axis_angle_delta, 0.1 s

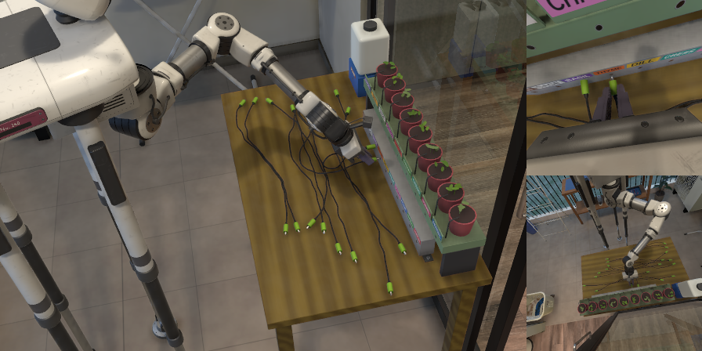R 803 -181 40, 54 -19 -82, -33 -95 0, 12. Base. Camera 37 -1233 1335, 27 64 -72, 88 -47 -10

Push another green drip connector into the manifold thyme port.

position: 0.6 -0.2 0.0; rotation: -0.24 -0.91 -0.34 0.1; gripper: 0.0
base: 0.0 0.0 0.0
